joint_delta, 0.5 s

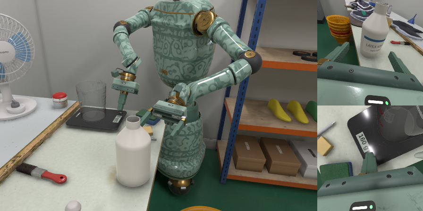R joints 92 -20 -112 55 -129 60 -138, 554 193 48, 43 24 -87, 51 -86 1, 0. L joints 40 70 -56 99 -7 -57 -59, 596 510 109, 89 39 -25, 39 -92 -1, 110. Torso joints 257. Camera 985 1006 495, -56 -71 -43, -80 60 4

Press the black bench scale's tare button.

R483493493480497487498500
